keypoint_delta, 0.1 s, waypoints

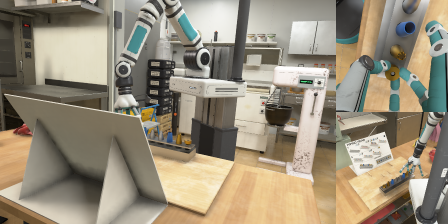R -155 279 992, 15 97 -16, -90 7 -43, 21, tips 0 -17 145, 90 -29 145, 15 11 146, -5 18 146, -100 -32 140. Base. Camera 361, 1 19 98, 100 -6 0

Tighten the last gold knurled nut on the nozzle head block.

R502499505482501486506499504t500521486i499501500m477489486r502474486l499500500 B500500500
